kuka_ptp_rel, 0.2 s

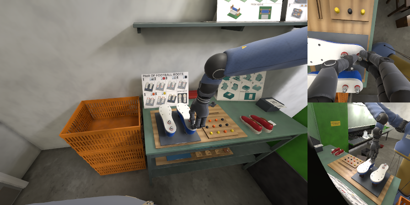R joints 123 24 -118 126 -62 16 -20, 590 -49 149, 0 0 -100, -88 -48 0, 3, tips 0 -15 177, 15 10 178, -15 12 178. Torso joints 663. Base. Camera 136 27 639, 72 29 -64, 37 -93 0

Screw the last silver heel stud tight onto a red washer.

PTP_REL {A1 -0.74, A2 0.43, A3 1.12, A4 -0.07, A5 -1.21, A6 -0.09, A7 20.26}
GRIP(0.0)
SET_torso({t1 -1.3})
